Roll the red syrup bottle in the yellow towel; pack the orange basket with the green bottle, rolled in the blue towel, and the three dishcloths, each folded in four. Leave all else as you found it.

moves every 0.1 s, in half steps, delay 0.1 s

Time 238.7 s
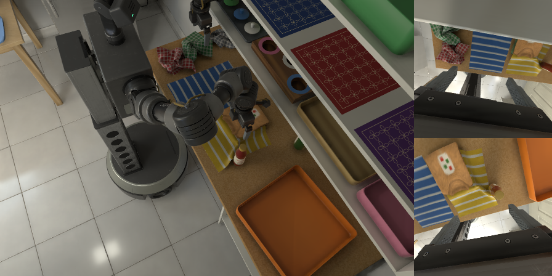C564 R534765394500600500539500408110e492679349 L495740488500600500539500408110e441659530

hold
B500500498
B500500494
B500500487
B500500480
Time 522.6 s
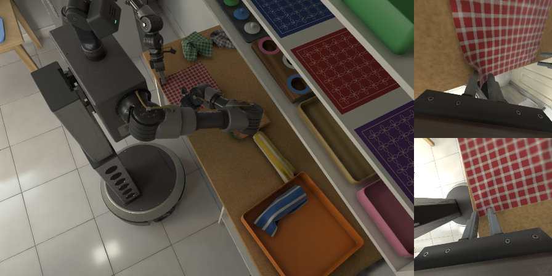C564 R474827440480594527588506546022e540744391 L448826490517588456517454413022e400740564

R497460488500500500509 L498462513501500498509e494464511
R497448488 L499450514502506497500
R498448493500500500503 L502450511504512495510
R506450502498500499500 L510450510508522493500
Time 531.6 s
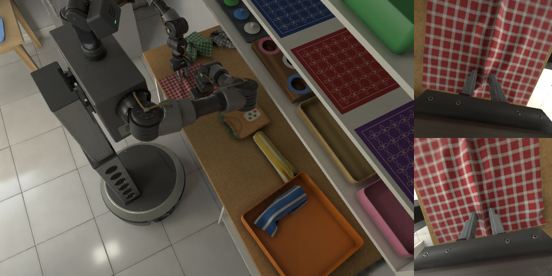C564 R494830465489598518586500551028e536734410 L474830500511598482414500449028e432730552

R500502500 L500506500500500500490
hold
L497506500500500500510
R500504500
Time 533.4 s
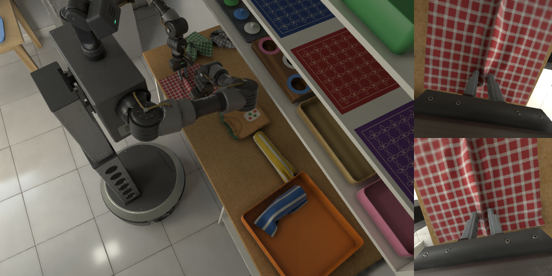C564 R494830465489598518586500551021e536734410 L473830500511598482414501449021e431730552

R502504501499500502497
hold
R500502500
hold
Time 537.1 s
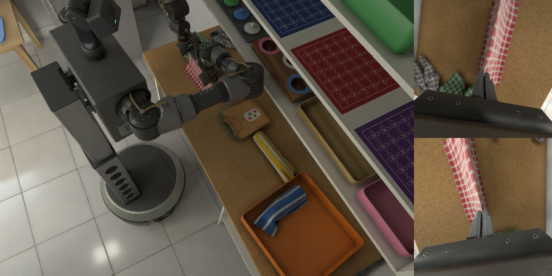C564 R512803475514594532582472549002e538713410 L491803511534594496417528451002e430712555

R530482517508500486500 L530482517507500488500
R520502513507500488500 L519502512507500488500
R511522508506500489500 L511520508507498490500
R503534502505500494500 L503536502505500494500
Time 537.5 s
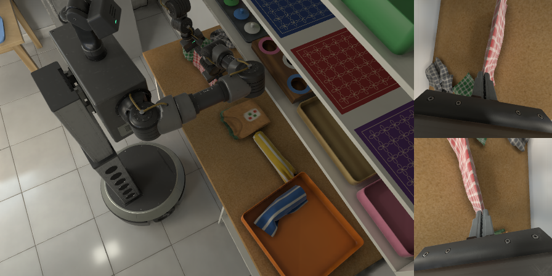C564 R518800479522590537579462547002e538713410 L497801514542591501420538453002e430713555

R497538498e499524504 L497536498504500495500
R487536490502500497500 L486536492
R478532486 L478532486e498524499
R470530483 L470530483500500497500e495518504
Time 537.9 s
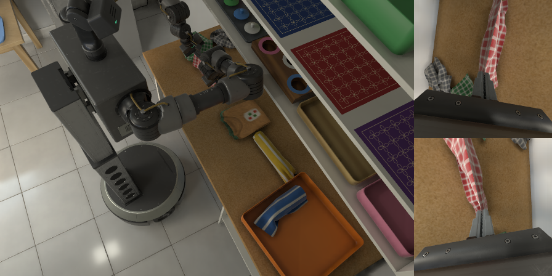C564 R518807479524589539578459546002e538717411 L496807514545589503421541453002e430717555

R469530482 L469530482e494522501
R469530482 L469530482
R470530483501500498500 L470530483501500498500
R474530485 L472528484
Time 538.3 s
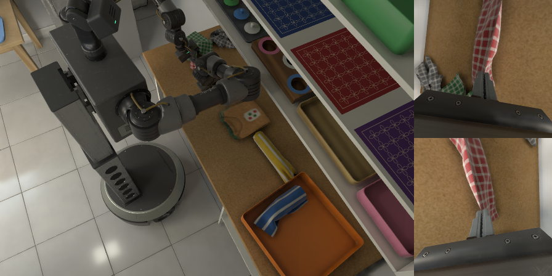C564 R511814475525589539578458546002e536723413 L490814510546589503422542453002e429723555

R472530484 L472530484
R472528484 L473528482
R472528481501500498500 L472528481501500498500
R472526481 L470526483
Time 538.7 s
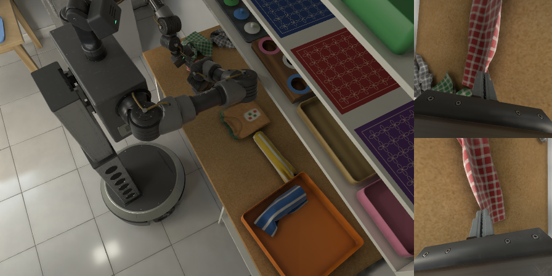C564 R506819472525588539578457546002e535727415 L485819507546589504422542453002e428728555

R470524483 L469524482
R469520482500500497500 L469520482501500498500
R467516480 L469516482
R467514480501500498500 L467514480e498518496
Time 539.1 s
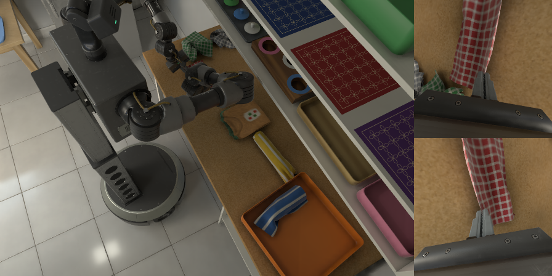C564 R499824468527588540577456546002e531734418 L478825503547588504423544454002e426734555

R467514480501500498500e480514523 L466514479501500498500e500518497
R467512480 L468510479e500516497
R470508483 L472508481e498516499
R478506486 L477506488e497514498
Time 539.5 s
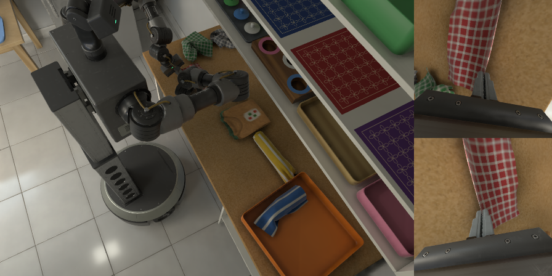C564 R493827464527587540577455546002e528736422 L472827499548588505423545454002e426737554

R484504491501500498500 L483504492e498508499
R491502496 L491502496501500498500e498506499
R497500498
L500500497
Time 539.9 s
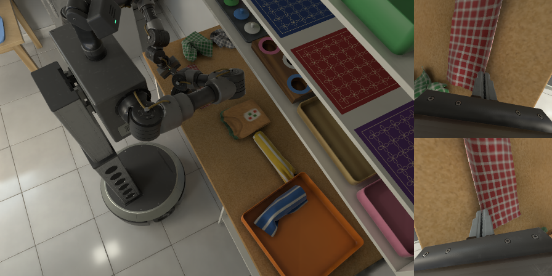C564 R490827462528587541576454545002e525738425 L469828498548587505423545454002e425739554

hold
hold
hold
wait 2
R500500500500500500514 L500498500500500500514
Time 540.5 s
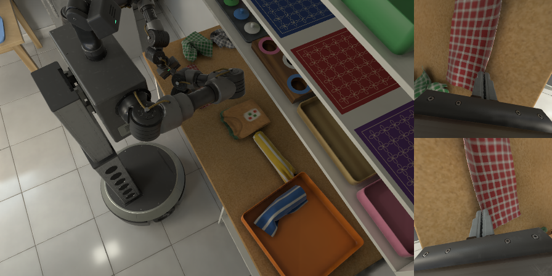C564 R490827462528587541576454546002e525738425 L469828497549587505423545454002e426739554

R500498500500500500513 L500498500500500500513
hold
hold
hold
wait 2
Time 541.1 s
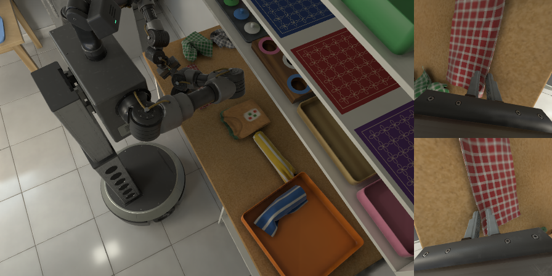C564 R490827462528587541576454546015e525738425 L469828497549587505423545454015e426739554

R489500494e488496516 L489500494
R480498487e478488533 L481498488
R470496483e464480551 L470496483
R467492480500500500505e454472561 L466492482500500500505
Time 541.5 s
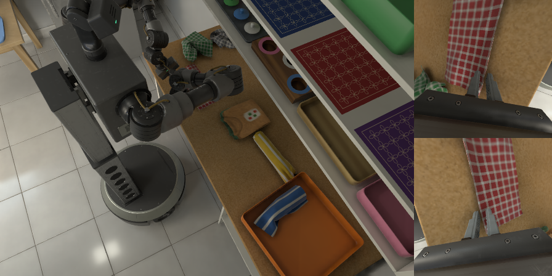C564 R487827461528587541576454545015e523737428 L466827496549587505423545454015e426739553

R475484486e456466555 L471484488
R490476493498500499511e470462540 L483474500500500500511
R500466497e480456527 L488460513
R501458498500500500504e482442527 L487450520500500500504
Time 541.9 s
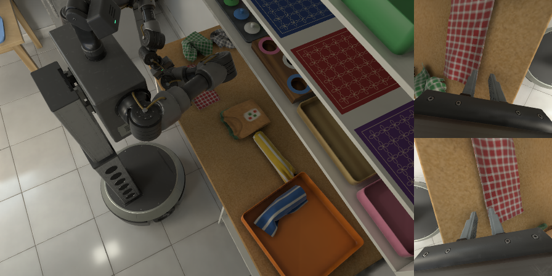C564 R484822458528587541576454546026e515728439 L461822495549587505424545454026e430735552

R497460500 L486448525
R497468500498498499500 L488456526499500502500
R499478502494492498500 L492466524496500505500
R502486501491486498500 L494474521495500506500
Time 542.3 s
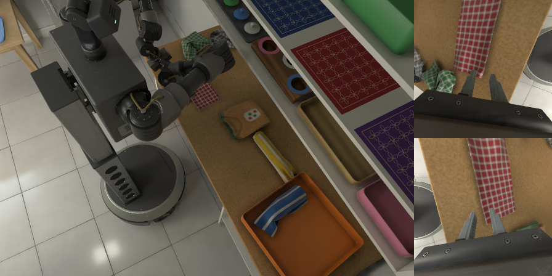C564 R483816458528587541576454547030e513721442 L459814499548587504423545454030e428727555

R503490502491484498500 L497480520495500506500
R503490502492484497504 L499480522495500506504
R504490505491484496500 L500480523495500506500
R502490507491484496504 L502480524494500505500
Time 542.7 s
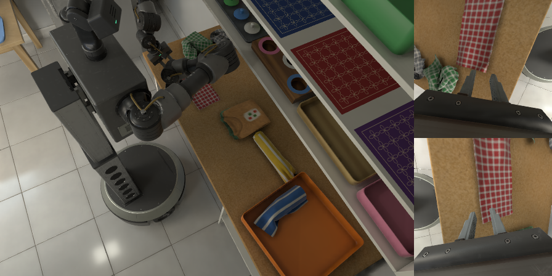C564 R484814459525589538569456557034e516718439 L458809504544590501421539452034e421721560

R504490508491484498500 L505482524494498505500
R507492508491484498500 L506484525494498505500
R508492509491484498500 L509484524495500506500
R508494509491484496500 L509486524495500506503
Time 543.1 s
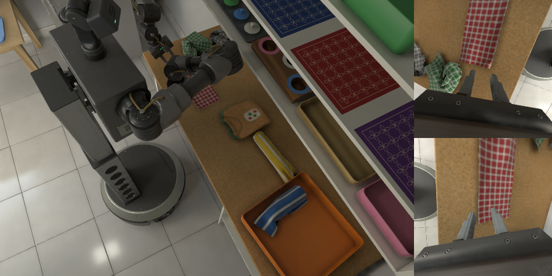C564 R485812461522591534560459569035e521715435 L459806509540592497420534450034e411715565

R504494511492484497503 L509486524494500505500
R506494512492484497500 L508488526494500505504
R509494512491484498500 L511486526495500504500
R509494512490484497500 L514486525495500506500
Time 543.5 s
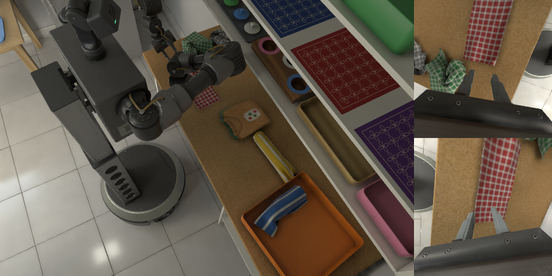C564 R486811463521592532552462576038e522714434 L461803514537593494419529449038e407713566

R509496512491484496500 L514488525495498506500
R508496513492484497503 L514490525495498506500
R506496512492484497500 L510492523494500505500
R508496513491484498500 L510492523494500505504
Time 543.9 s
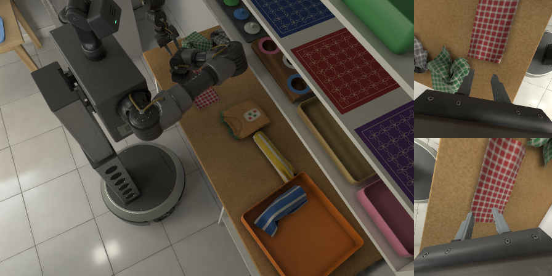C564 R488810465520594528542466584041e523712432 L464801519533594491418524447038e403710567

R508496513490484497500 L513490522495500506500
R507498510492486497500 L513492520496500505500
R504498505 L509494512498500503500
R500500503498496499500e495494506 L501498506e501492498
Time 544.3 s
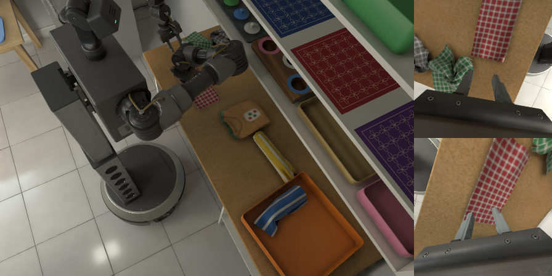C564 R489810468519595525532470590041e523710432 L466799523530595487417519447042e402708567

hold
R500500500
hold
hold
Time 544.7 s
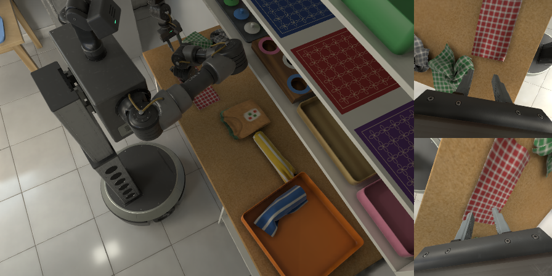C564 R489810468519595524531471590041e523709433 L466799523530595487417519447042e402707567

hold
R502498504496496499503 L505496506496500502500
R504496508494490498500 L509494514495500504500
R506496512492486497500 L511492518494498505500
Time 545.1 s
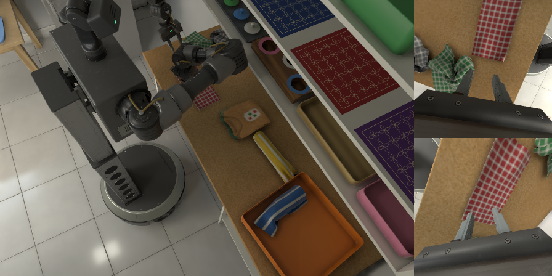C564 R490809469519596523528472592044e523709433 L467799525529595485417517446042e402707567

R504498511491484498500 L510492517494498505500
R504500511491482498500 L510492517498500503500
R503498510494482498500 L508494516
R503498510494482498500 L506494515502500501500
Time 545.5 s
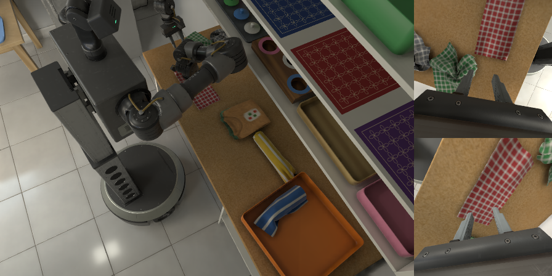C564 R491809471518596520518477596044e522708433 L468797528526595483417514446042e401706567

R502498511494484498500 L506494515
R502498511494484498500 L508494516502500501500
R500498513496482499500 L508494516503500500500
R503498512496482499500 L508494516503500500500
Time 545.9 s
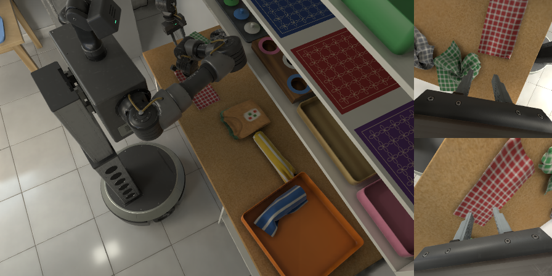C564 R491809473517597518507481598044e522707434 L470796531526595484417513446042e402705567

R502498511494482501500 L508494516
R500498513493482500500 L506494515502500501500
R500498513494482498500 L506494515504500501500
R500500513496482499500 L506494515
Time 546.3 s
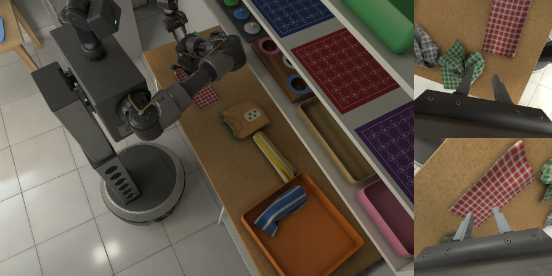C564 R491808476515598515492486599044e521706435 L472795535526596486417514446042e402704567

R500500510496484499500 L506496515
R502498511494484501500 L508496513502498501500
R500498513494482498500 L508494513
R499498514494482498500e486488512 L508494513503500500500
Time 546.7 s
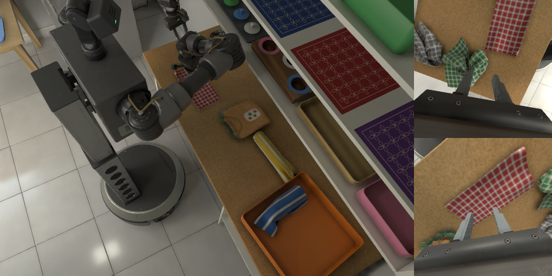C564 R491808478514598514482489598044e520706435 L473794537525596487417515446042e402704567

R498500513494482498500 L506496512503500500500e504492498
R499498512494482501500 L506498512e508488496
R500498513494482501500 L507496510503500500500e507494498
R500500513496482499500 L507498510e504496498
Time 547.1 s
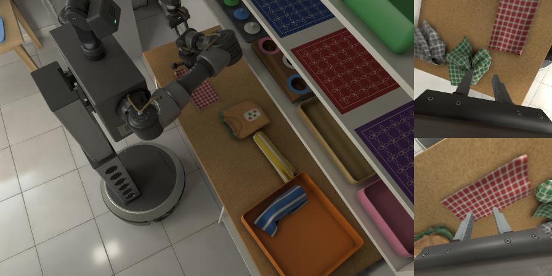C564 R491808481512599511468493595044e517704438 L474793540525596489417516446042e404702566

R499500514494484498500 L507496510502500501500e503500500
R498500513494484498500 L506498512502500501500e507498498
R498498513496482499500 L506498509503500500500
R499500512496484499500 L504498508503500500500
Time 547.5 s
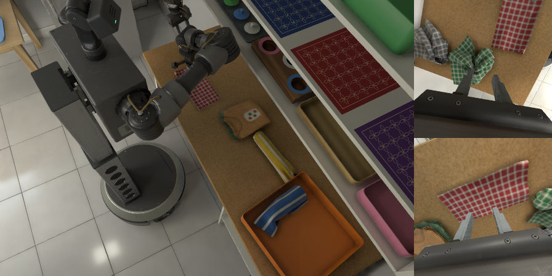C564 R491808484512599509457497590044e514704440 L476793542525596490417516446042e405702566

R500500510496486499500 L505498506
R500500507496490499500 L504498505502500501500
R498500506497492500500 L502500504
L502500501
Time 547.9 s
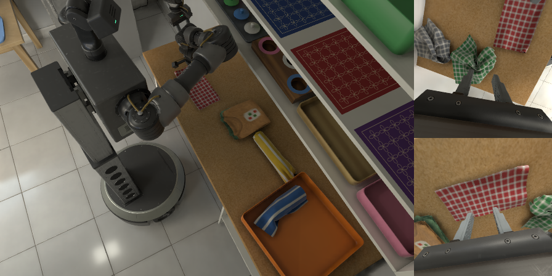C564 R491808485512599507451500587044e513703442 L476793543525597491417516446042e405701566

hold
hold
hold
hold
R504526505498498503503e506536499
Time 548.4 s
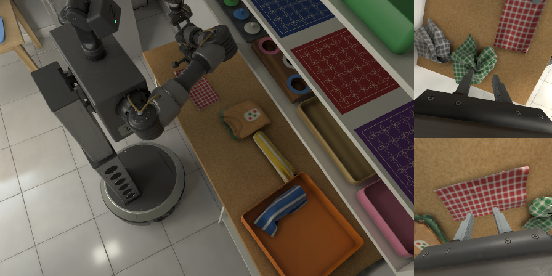C564 R491808486512599507449500586044e513703442 L477793543525597492417516446042e405701566

R504554511496498505504e507564500
R506572509497498508500e504576501 Le500502500
R502570507497498508500e502572497
R502568501e501572496
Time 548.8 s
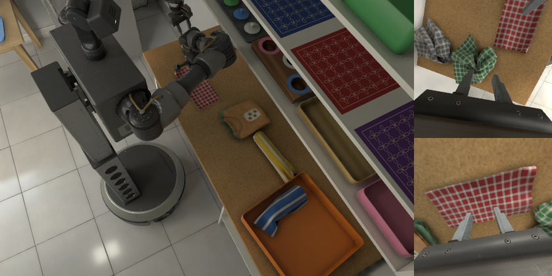C564 R492820488507600504448500585048e513717442 L477793543525597491417516446042e405701566

R498564499499500502500e494564498
R500542500
hold
R500502500
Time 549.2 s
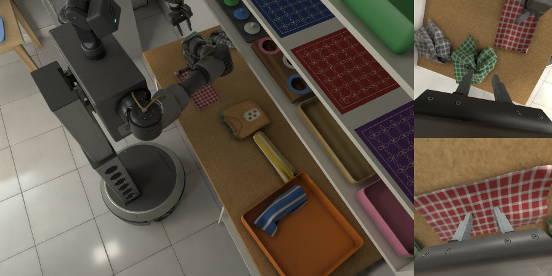C564 R491829488506600504448500585048e512725442 L477793543525597492417516446042e405701566

L500500500
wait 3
R500500500
R500502500
hold
R500502500500500500493
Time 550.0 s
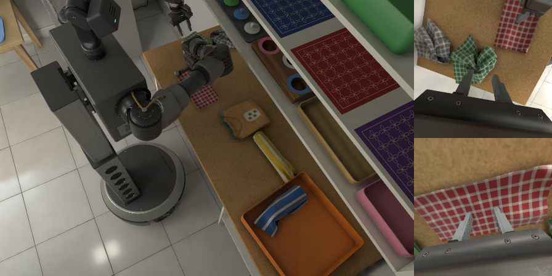C564 R491829488506600504448500585048e512725442 L477793543525597491417516446042e405701566

hold
hold
hold
hold
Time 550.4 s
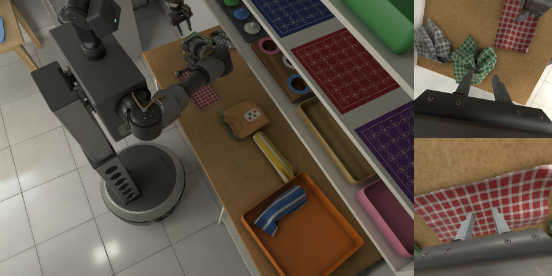C564 R491830488506600504448500585041e512726442 L477793543525597491417516446042e405701566

R500502500
R500502500500500500493
hold
R498502499
hold
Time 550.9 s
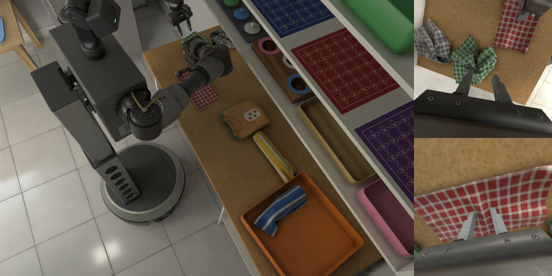C564 R491830488506600504448500585034e512726442 L476793543525597492417516446042e405701566

R501502498500500500493
R501504498
hold
R500502500
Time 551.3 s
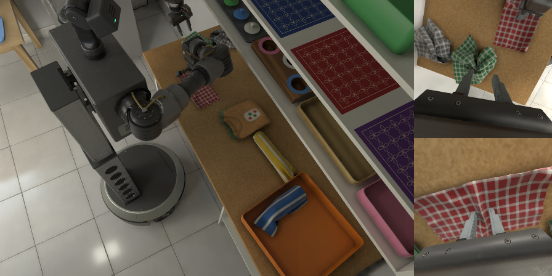C564 R491830488506600504448500585027e512726442 L476793543525597492417516446042e405701566

R500502500500500500493
hold
R501504498
hold
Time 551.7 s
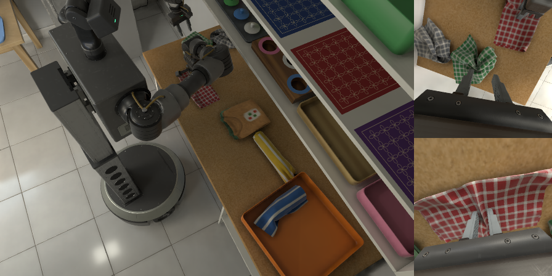C564 R491830488506600504448500585021e512726442 L476793543525597491417516446042e405701566

R501502498500500500493
hold
R500502500500500500497
hold
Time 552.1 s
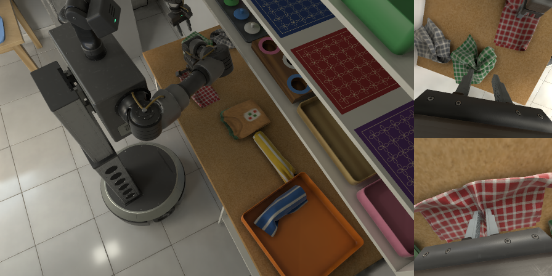C564 R491830488506600504448500585011e512726442 L476793543525597492417516446042e405701566

R500504500500500500494
R500504500500500500495
R500502500500500500495
hold
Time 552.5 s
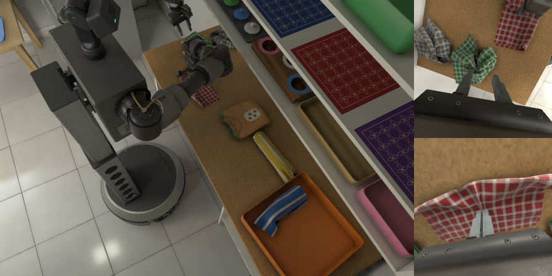C564 R491830488506600504448500585003e512726442 L476793543525597492417516446042e405701566

hold
hold
R500504500
hold
R500502500
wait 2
R500502500500500500514
R500502500500500500512
hold
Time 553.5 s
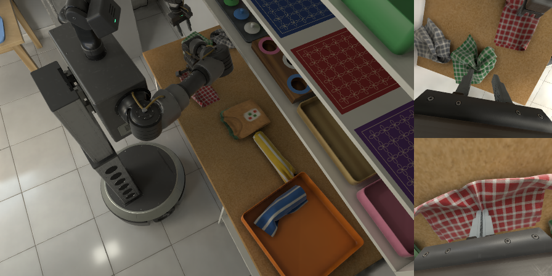C564 R491830488506600504448500585002e512726442 L476793543525597492417516446042e405701566

hold
hold
hold
R500502500500500500508
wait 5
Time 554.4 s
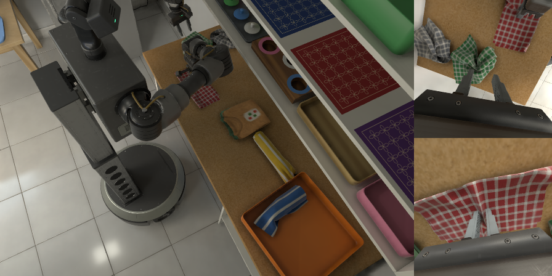C564 R491830488506600504448500585014e512726442 L476793543525597492417516446042e405701566

hold
hold
R501502498500500500508
hold
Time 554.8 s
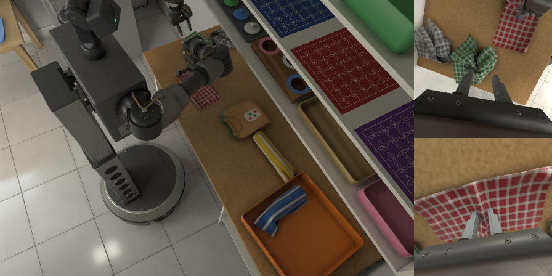C564 R491830488506600504448500585022e512726442 L476793543525597492417516446042e405701566

R500504500
hold
R501502498500500500508
hold
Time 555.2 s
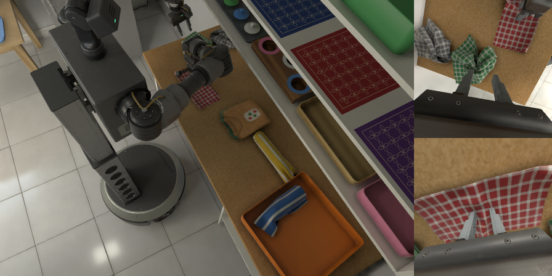C564 R491830488506600504448500585038e512726442 L476793543525597492417516446042e405701566

hold
R500504500
R500504500500500500508
R500502500
hold
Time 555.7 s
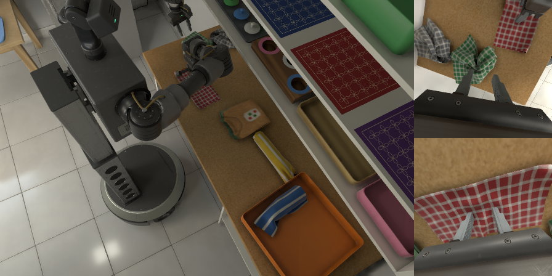C564 R491830488506600504448500585045e512726442 L476793543525597492417516446042e405701566

hold
R501504498500500500505
hold
R501502498
hold
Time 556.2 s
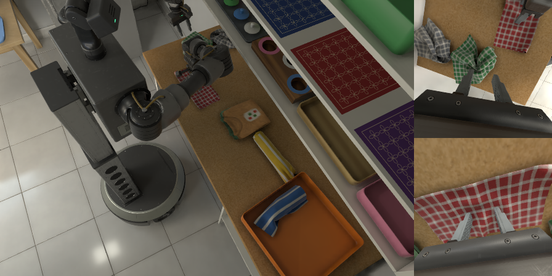C564 R491830488506600504448500585050e512726442 L476793543525597492417516446042e405701566

hold
hold
R501504498
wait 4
R501508498
R501510498
hold
hold
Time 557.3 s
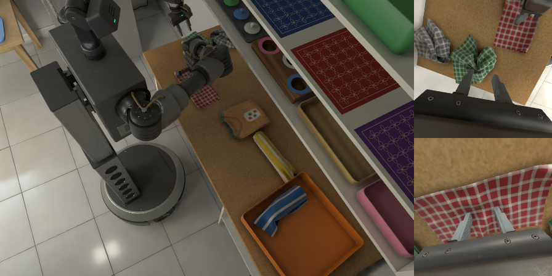C564 R491830488506600504448500586050e512726442 L476793543525597492417516446042e405701566

hold
R501512498500500500495
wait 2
R501510498
R500510500500500500495
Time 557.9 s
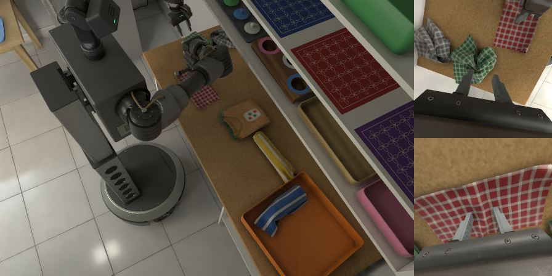C564 R491830488506600504448500586046e512726442 L476793543525597492417516446042e406701566

hold
R500512500500500500497
hold
R501510498500500500496
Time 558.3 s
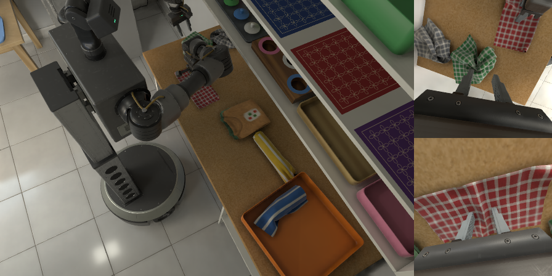C564 R491830488506600504448500586039e512726442 L476793543525597492417516446042e406701566

hold
hold
R501512498
R501512498500500500494
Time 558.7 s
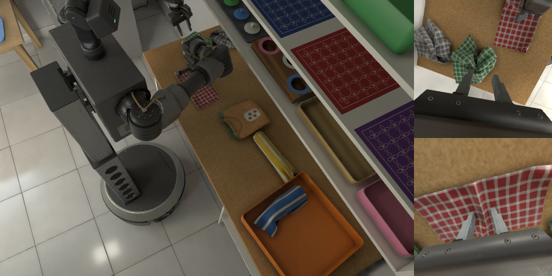C564 R491830488506600504448500586036e512726442 L476793543525597492417516446042e405701566

hold
R500510500
hold
R500512500500500500495
hold
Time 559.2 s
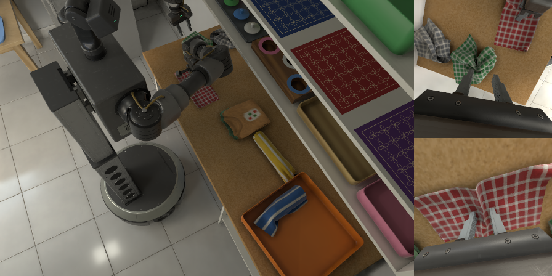C564 R491830488506600504448500586027e512726442 L476793543525597492417516446042e405701566

R501510498
hold
R501512498
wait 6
R501510498500498500496
hold
